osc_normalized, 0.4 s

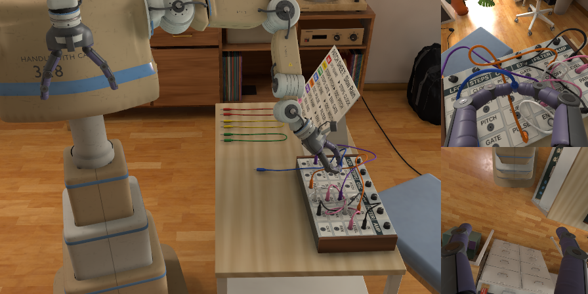R 284 11 1239, 0 0 -100, 0 100 0, 126, tips 0 -74 146, 0 74 147. L 286 690 871, 40 60 -70, 82 -57 -2, 5, tips 0 11 130, 0 -10 131. Base. Camera 1285 45 1732, -79 22 -57, 28 96 -2

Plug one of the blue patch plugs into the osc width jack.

[0.000, 0.000, 0.000, 0.000, 0.000, 0.000, -1.00, 0.000, 0.000, 0.000, 0.000, 0.000, 0.000, -0.004, -0.010, -0.205, 0.000, 0.000, 0.000, 1.00, 0.000, 0.000, 0.000, 0.000, 0.000, 0.000, 0.000, 0.000, 0.000]
